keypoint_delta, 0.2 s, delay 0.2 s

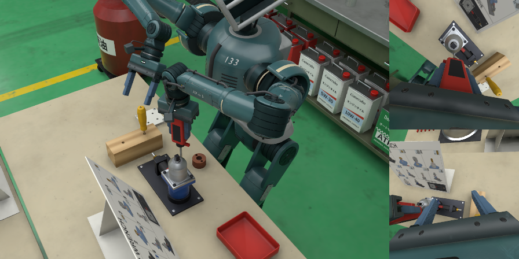R -184 849 1066, -34 78 -53, -79 6 61, 80. L -51 906 965, 1 100 2, -89 0 46, 42. Base. Camera 1163, 0 68 73, 100 1 0

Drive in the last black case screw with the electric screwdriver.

R500499500 L509486494516500496488500508 B500500500
